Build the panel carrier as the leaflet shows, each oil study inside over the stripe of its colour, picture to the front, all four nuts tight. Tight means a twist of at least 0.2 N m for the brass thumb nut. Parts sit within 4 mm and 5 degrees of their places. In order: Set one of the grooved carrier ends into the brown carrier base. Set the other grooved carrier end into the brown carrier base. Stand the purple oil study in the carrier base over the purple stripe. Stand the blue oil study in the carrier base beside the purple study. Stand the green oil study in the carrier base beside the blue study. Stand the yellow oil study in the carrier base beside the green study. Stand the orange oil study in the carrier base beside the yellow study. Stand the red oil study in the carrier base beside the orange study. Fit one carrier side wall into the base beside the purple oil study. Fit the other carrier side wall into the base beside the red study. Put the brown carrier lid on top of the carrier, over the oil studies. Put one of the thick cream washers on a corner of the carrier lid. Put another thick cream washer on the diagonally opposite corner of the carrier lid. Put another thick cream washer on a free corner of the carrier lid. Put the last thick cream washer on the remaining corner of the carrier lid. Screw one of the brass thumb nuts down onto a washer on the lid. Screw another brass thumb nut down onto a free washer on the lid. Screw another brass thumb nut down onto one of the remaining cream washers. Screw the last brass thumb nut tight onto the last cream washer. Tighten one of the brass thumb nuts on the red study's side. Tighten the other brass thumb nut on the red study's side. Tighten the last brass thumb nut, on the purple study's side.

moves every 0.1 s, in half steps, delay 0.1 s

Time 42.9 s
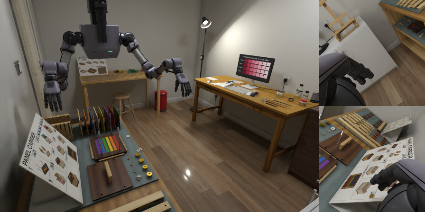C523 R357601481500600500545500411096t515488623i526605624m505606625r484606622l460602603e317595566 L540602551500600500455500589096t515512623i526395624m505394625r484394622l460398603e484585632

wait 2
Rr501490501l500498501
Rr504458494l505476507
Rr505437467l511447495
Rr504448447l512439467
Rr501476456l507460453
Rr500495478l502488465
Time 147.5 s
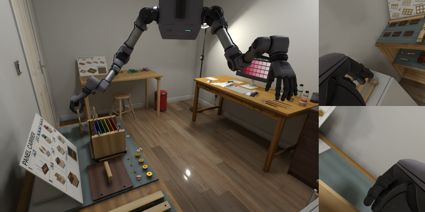C523 R366629516492600495414491449012t514534624i522561625m505560625r489540566l473537559e431548592 L625560429500600500511500599096t515512623i526395624m505394625r484394622l460398603e622542528

R500520500m500495500
R502512499t500504500i500495500m500495500
Rt500503500i500495500m500495500
Rt500499500i500495500m500500499
Rt500503499i500498499m500498498
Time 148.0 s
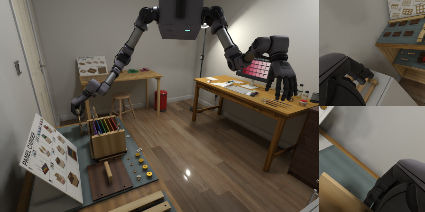C523 R366633516492600495414491449004t515537624i521556626m505555626r489540566l473537559e433549589 L625560429500600500511500599096t515512623i526395624m505394625r484394622l460398603e622542528

Rt501512496i500496498m500495497r500500498l500500498
Rt502521492i499493496m500491496r500500497
Rt503522491i499491496m500490495l500500497
Rt503520492r500500497
R499496498i499490496m500489495r500500497l500500498
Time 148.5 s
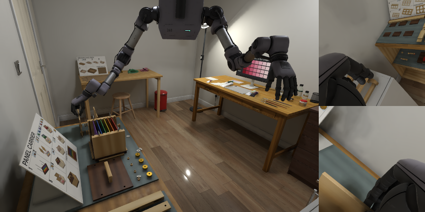C523 R366633516492600495414491449001t515539624i521555625m505554625r489540563l473537557e433549589 L625560429500600500511500599096t515512623i526395624m505394625r484394622l460398603e622542528

R499488498l500500498
R501466497r500500497l500500498
R503442494
R503416489r500501497l500501498
R504402486
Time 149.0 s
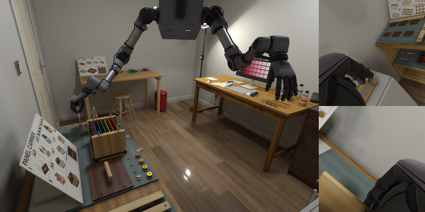C523 R366626516492600495414491449001t515539624i521555625m505554625r489540559l473537554e430547594 L625560429500600500511500599096t515512623i526395624m505394625r484394622l460398603e622542528

R506394485
R508394486t502520492r500501499l500501498
R513400479
R523410467
R538432449r500501499l500501499
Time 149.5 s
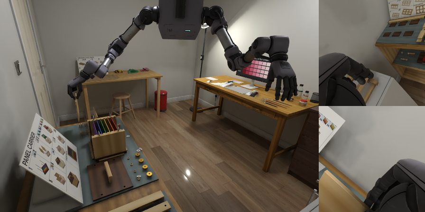C523 R368598511492600495414491449000t515539624i521555625m505553625r488542557l473539552e416532603 L625560430500600500511500599096t515512623i526395624m505394625r484394622l460398603e622542528

R552458432502500499500
R562484422503500501500
R565494416
R569500414503500501500
R565500416
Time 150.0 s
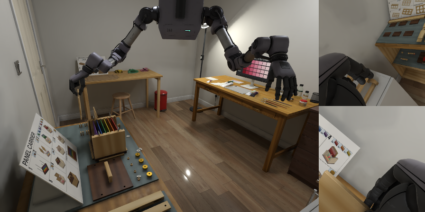C523 R383588493492600496414491449000t515539624i521555625m505553625r488543556l472540551e427545587 L625560429500600500510500599096t515512623i526395624m505394625r484394622l460398603e622542528

R565500416503500501500
R567498415
R564498421501500502500
R553502434
R538508454501500502500
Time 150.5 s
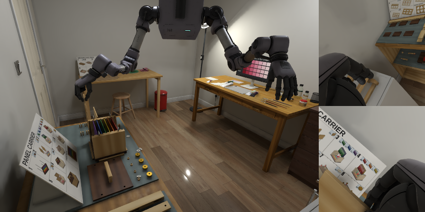C523 R402588468491600499414492449000t515539624i521555625m505553625r488543556l472540551e453554557 L625560429500600500510500599096t515512623i526395624m505394625r484394622l460398603e622542528

R521514472
R509518488
R503516496
R500510500
R498508501
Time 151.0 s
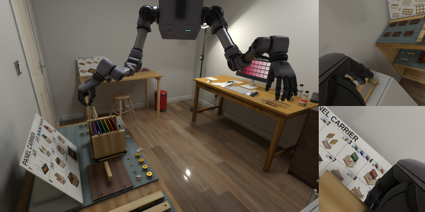C523 R406591463490600499414491449000t515539624i521555625m505553625r488543556l472540551e457554553 L625560429500600500511500599096t515512623i526395624m505394625r484394622l460398603e622542528

hold
hold
hold
hold
R500502500502494499500
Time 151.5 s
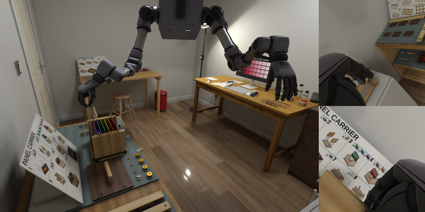C523 R406592463490600499414491449000t515539624i521555625m505553625r488543556l472540551e457554553 L625560429500600500511500599096t515512623i526395624m505394625r484394622l460398603e622542528

R500506500506490499500
R500508500
R502508499503496501500
R502508499
R502508499
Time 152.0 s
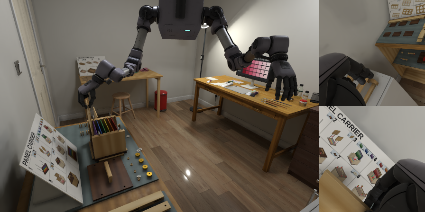C523 R406594463491600502417493444000t515539624i521555625m505553625r488543556l472540551e457554553 L625560429500600500511500599096t515512623i526395624m505394625r484394622l460398603e622542528

R501506497497500499500i499491497m500490494
R500506500496500497500
R499508503
R497508504497500499500
R499504503497500499500
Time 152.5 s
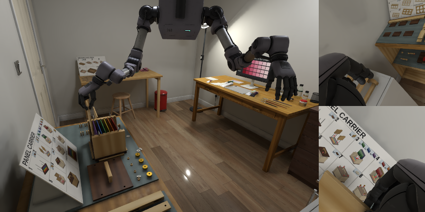C523 R406596463492600500417493444000t515539624i521555625m505553625r488543556l472540551e457554554 L625560429500600500511500599096t515512623i526395624m505394625r484394622l460398603e622542528

hold
R500500500
hold
hold
R500496500
R500492500
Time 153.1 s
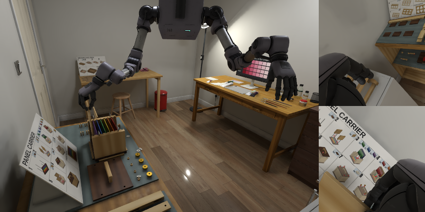C523 R406597463492600499417493444000t515539624i521555625m505553624r488543556l472540551e457554555 L625560429500600500511500599096t515512623i526395624m505394625r484394622l460398603e622542528

R500488500
R500488500
R500490500
R500490500
R499490498
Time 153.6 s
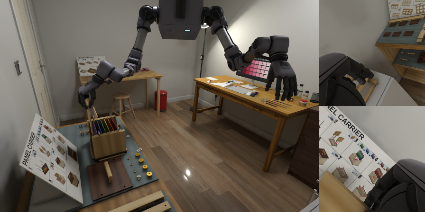C523 R406594463492600499417493444000t515539624i521555625m505553624r488543556l472540551e456554555 L625560429500600500511500599096t515512623i526395624m505394625r484394622l460398603e622542528

R499492498499498498500
R500496500495496496500t501519492
R498502501494496497500
R498506501
R500508500
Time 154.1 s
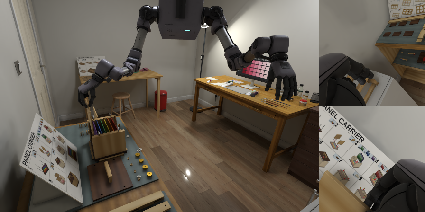C523 R406593463494600496418493443000t515539624i521555625m505553624r488543556l472540551e455554557 L625560430500600500511500599096t515512623i526395624m505394625r484394622l460398603e622542528

R501510497
R501510497499500498500
R501506497
R500506500497500499500
R499508503496500497500
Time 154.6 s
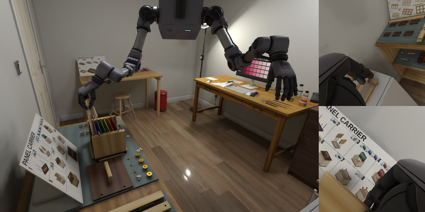C523 R406596462495600496418493443000t515539624i521555625m505553624r488543556l472540551e455554556 L625560429500600500511500599096t515512623i526395624m505394625r484394622l460398603e622542528

R497508504496500497500
hold
hold
R501500502
hold
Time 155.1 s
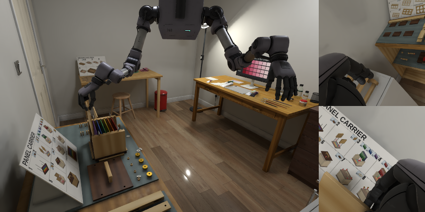C523 R406597463496600493418493443000t515539624i521555625m505553624r488543556l472540551e455555558 L625560429500600500511500599096t515512623i526395624m505394625r484394622l460398603e622542528

R500504500
R498520501497500499500
R498540505496500500500
R499558507497500499500
R501566502
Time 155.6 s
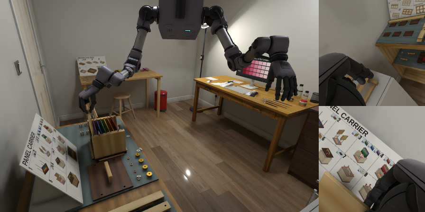C523 R406605464496600492418492443000t515539624i521555625m505553624r488543556l472540551e455555559 L625560430500600500511500599096t515512623i526395624m505394625r484394622l460398603e622542528

R499572498
R500574500
R500570500
R500564500
R500546500
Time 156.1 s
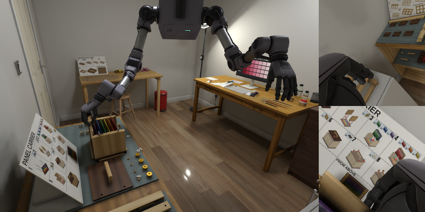C523 R406623464496600492418492443000t515539624i521555625m505553624r488543556l472540551e457554555 L625560429500600500510500599096t515512623i526395624m505394625r484394622l460398603e622542528

R500528500
R500514500
hold
R500500500
hold
Rt501514495i499492497m500493497
Rt500505499i500497499m500497499
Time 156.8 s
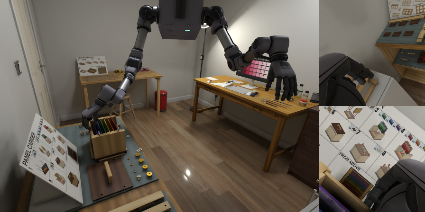C523 R406628464496600492418492443001t515538624i521555625m505553625r488543556l472540551e458553552 L625560429500600500511500599096t515512623i526395624m505394625r484394622l460398603e622542528

R500498500t500499500i500501500m500501500
hold
R499494503i500501500m500501500
R496472509t500500499i500501500m500501500
R494450522t500498500i500503500m500503500
R488440544500502500500t500497500i500504500m500504500r500499502l500499501
R484442566501502502500i500503500m500504500r500499505l500499504
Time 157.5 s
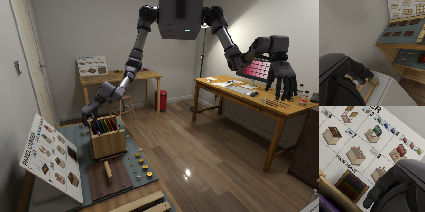C523 R405623466496600491418492443005t515536624i521558626m505555625r488543556l472540551e457555557 L625560429500600500511500599096t515512623i526395624m505394625r484394622l460398603e622542528

R479466585501502502500m500503500r500499505
R477490598503504501500r500499506l500499505
R474506601503504501500r500499505l500499505
R472510602503504501500r500499505
R472512602503504501500l500499503
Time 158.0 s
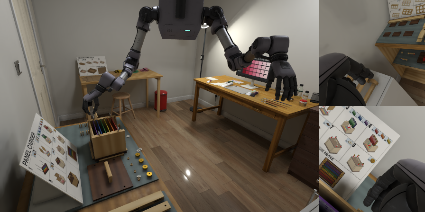C523 R400615489495600493417491445011t515534624i522561626m505560625r489541563l473538557e449557583 L625560429500600500511500599096t515512623i526395624m505394625r484394622l460398603e622542528

R474512601501504502500
R473512604501504502500
R475514599503504501500
R478524583
R482536567501502502500
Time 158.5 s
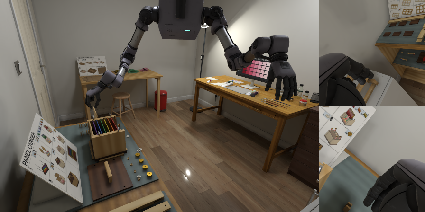C523 R392619520493600495415491449012t515534624i522561626m505560625r489540566l473537559e437547612 L625560429500600500511500599096t515512623i526395624m505394625r484394622l460398603e622542528

R490542544
R496542525
R498526508
R498508501
hold
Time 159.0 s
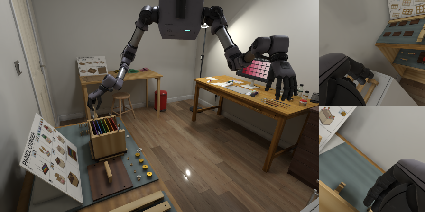C523 R390628528492600495414491449012t515534624i522561626m505560625r489540566l473537559e439547613 L625560429500600500510500599096t515512623i526395624m505394625r484394622l460398603e622542528

hold
R500510500
R500522500i500498500m500499501
R502524499t500503501i499494500m500496501
R502520499m500495500
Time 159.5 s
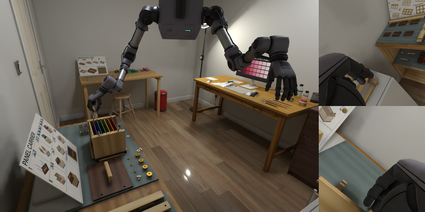C523 R390631528492600495414491449010t515534624i521559626m505559626r489540566l473537559e441549611 L625560429500600500511500599096t515512623i526395624m505394625r484394622l460398603e622542528

R500512500t500504500i499494499m500494499
Rt500506500i499494500m500494500
Rt500505498i500497499m500498499
Rt501513495i499493497m500496497r500500498l500501498
Rt502521491i499489494m500492494r500500497l500500497
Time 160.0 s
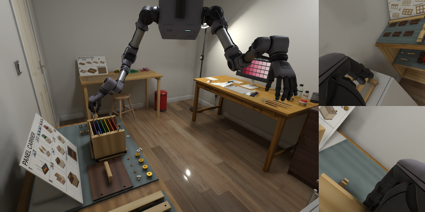C523 R390633528492600495414491449003t515536625i521554627m505554626r489540566l473537559e442549611 L625560429500600500511500599096t515512623i526395624m505394625r484394622l460398603e622542528

Rt503522491i499489494
Rt503522492i499488495m500491496r500500497l500500498
R499498498t503521492r500500497l500500498
R499496498i499487495l500500498
R500488500m500490495r500500497l500500498
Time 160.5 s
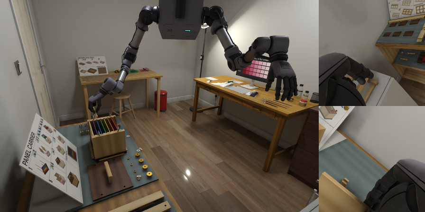C523 R390633528492600495414491449000t515539624i521555626m505554625r489540561l473538555e442549611 L625560429500600500511500599096t515512623i526395624m505394625r484394622l460398603e622542528

R501466497
R502442495r500501497l500501498
R503416489
R505400488
R505394488t503520492r500501498l500501498
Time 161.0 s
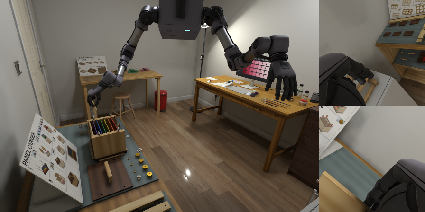C523 R391615526492600495414491449000t515539624i521555626m505554625r488541557l473538553e433541617 L625560429500600500511500599096t515512623i526395624m505394625r484394622l460398603e622542528

R507394487
R509394483
R513396479502500499500
R532416466
R549442452503500501500
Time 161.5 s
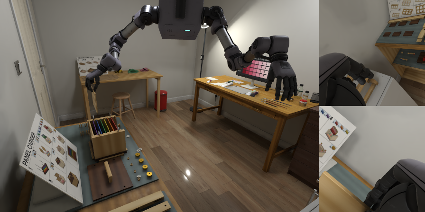C523 R393589522492600495415491449000t515539624i521555626m505554625r488542556l472539551e415523618 L625560430500600500511500599096t515512623i526395624m505394625r484394622l460398603e622542528

R565470441
R573488434
R579498428501500502500
R581500427504500503500
R583500427
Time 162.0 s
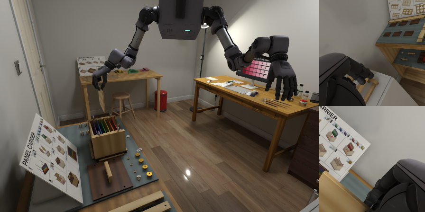C523 R415583503491600497414491449000t515539624i521555626m505554625r488542556l472539551e451557596 L625560429500600500510500599096t515512623i526395624m505394625r484394622l460398603e622542528

R582502429
R582502429503500501500
R580500430
R567504440
R553512455
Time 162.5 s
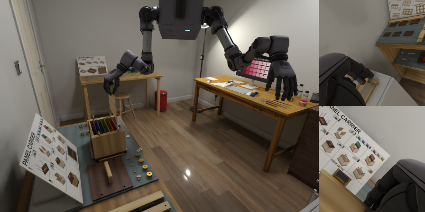C523 R435583485491600499414492449000t515539624i521555626m505554625r488542556l472539551e479562575 L625560429500600500510500599096t515512623i526395624m505394625r484394622l460398603e622542528

R531526474500500500500
R512540489
R502536499
R500522500
R500512500i499486494r500501500l500501500
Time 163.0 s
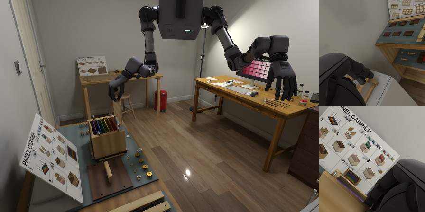C523 R441591480491600499414492449000t515539624i521555626m505554625r488542556l472539551e487561570 L625560429500600500511500599096t515512623i526395624m505394625r484394622l460398603e622542528

R498508501
hold
hold
hold
R500500500503500501500
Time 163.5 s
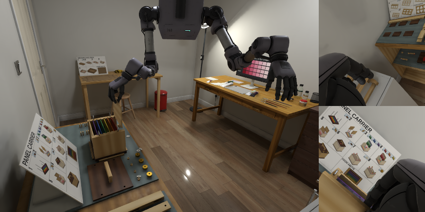C523 R441592480491600499414492449000t515539624i521554626m505554625r488543556l472540551e487561571 L625560429500600500511500599096t515512623i526395624m505394625r484394622l460398603e622542528

R502504499505500502500
R502508499505500502500
R500510500
R500510500
R502508499
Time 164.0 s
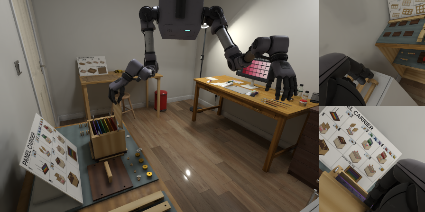C523 R441594480490599503415493449000t515539624i521554626m505554625r488543556l472540551e487561570 L625560429500600500511500599096t515512623i526395624m505394625r484394622l460398603e622542528

R502508499
R499506498497500499500
R498506501
R499508503497500499500
R499506503497500499500
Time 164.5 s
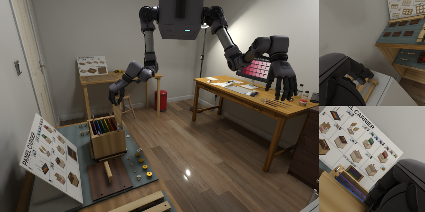C523 R441596480490600501414492449000t515539624i521554626m505554625r488543556l472540551e487561570 L625560429500600500511500599096t515512623i526395624m505394625r484394622l460398603e622542528

hold
hold
hold
R497520504497500499500
R497542506495500498500
R499560507492500507500
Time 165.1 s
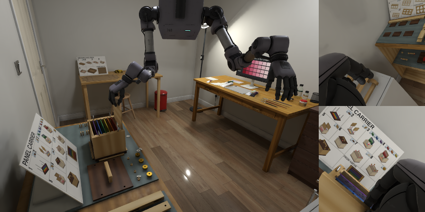C523 R440599480491600499414492449000t515539624i521554626m505554625r488543556l472540551e486561572 L625560429500600500511500599096t515512623i526395624m505394625r484394622l460398603e622542528

R502568503490500515500
R504574503489500517500
R503574501487500518500
R503574501487500518500
R503566501490498515500
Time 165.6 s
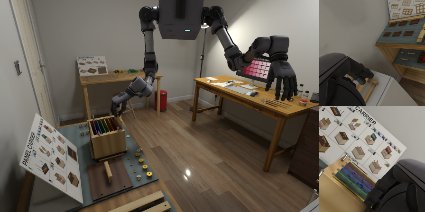C523 R440617481479597491416477450000t515539624i521554626m505554625r488543556l472540551e486562577 L625560429500600500511500599096t515512623i526395624m505394625r484394622l460398603e622542528

R501548502491498509500t503519493i499485494
R500530500
R500514500
hold
hold
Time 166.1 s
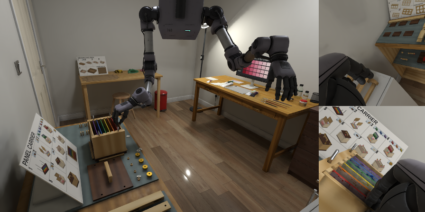C523 R441629481471595485419468451001t515539624i521555626m505554625r488543556l472540551e484562575 L625560429500600500511500599096t515512623i526395624m505394625r484394622l460398603e622542528

hold
Rt502514495i499488495m500492496
R501500502t501505499i500496499m500497499
Rt500499500i500501500m500501500
R501496502
R501478502t500499500i500501500
R502458499m500501500
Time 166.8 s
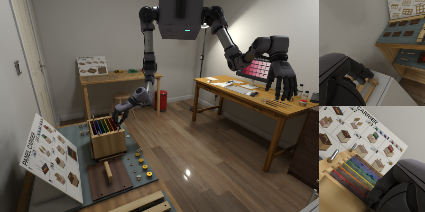C523 R441628481472595486419468451004t515537624i521557626m505556626r488543556l472540551e484562576 L625560429500600500511500599096t515512623i526395624m505394625r484394622l460398603e622542528

R502440499t500497500i500502500m500503500
R500432500t500496500i500505499m500505500r500498504l500499503
R500442500t500497500i500504499r500497506l500499504
R499458498r500498508l500499504
R500476500l500499505
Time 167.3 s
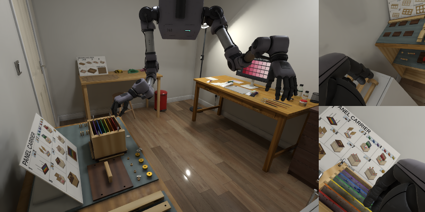C523 R441612481472595485419468451012t515534624i522561626m505560626r489540560l473539554e488562580 L625560429500600500511500599096t515512623i526395624m505394625r484394622l460398603e622542528

Rr500500504
Rl500499504
Ri500499500
Rr500500501
B500501497
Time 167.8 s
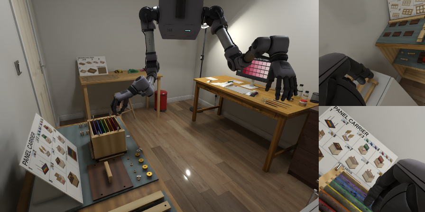C523 R441611481471595485419468451012t515534624i522560625m505561626r489540566l473538560e489561580 L625560429500600500511500599096t515512623i526395624m505394625r484394622l460398603e622542528

B500503493
B500506488
B501508483
B501510478
B501512473
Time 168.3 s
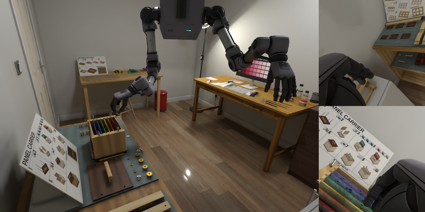C523 R439611485471595487417468455012t515534624i522560625m505561626r489540566l473538560e491561581 L621560425500600500515500599096t515512623i526395624m505394625r484394622l460398603e622542524

B501514467
B501516463
B501519458
B502521454
B502522451
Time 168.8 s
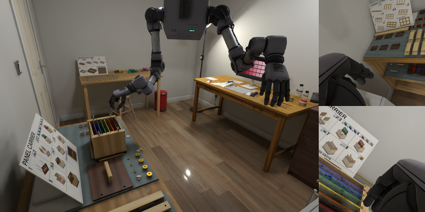C523 R434611499469595491411468469012t515534624i522560625m505561626r489540566l473538560e500561586 L604560411500600500530500595096t515512623i526395624m505394625r484394622l460398603e620542508

B502523447
B503526442
B503528438
B503529435
B503530431
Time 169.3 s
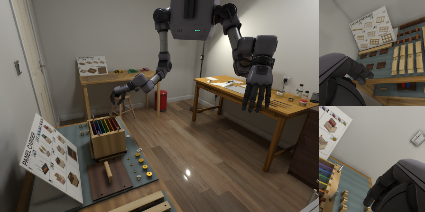C523 R431611518468595498406468487012t515534624i522560625m505561626r489540566l473538560e512562590 L580560398500600500549500587096t515512623i526395624m505394625r484394622l460398603e616542492

B504532428
B504533426
B504533425
B504535420
B504535421
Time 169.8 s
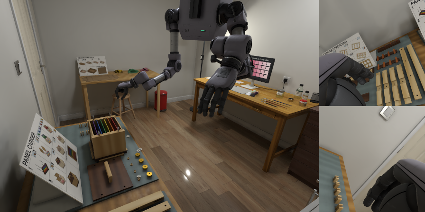C523 R433611545469595507406468514012t515534624i522560625m505561626r489540566l473538560e530561591 L542560388500600500571500570096t515512623i526395624m505394625r484394622l460398603e603542468

B505536419
B505537417
B505537415
B505538414
B505538414
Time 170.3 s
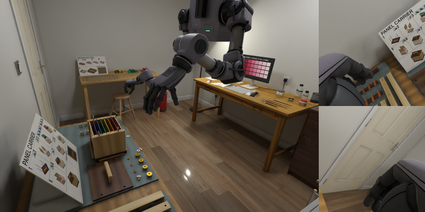C523 R444611573473595516415468543012t515534624i522560625m505561626r489540566l473538560e550561586 L498560390500600500590500544096t515512623i526395624m505394625r484394622l460398603e582542447

B504538415
B504537416
B505538414
B505537416
B505537417
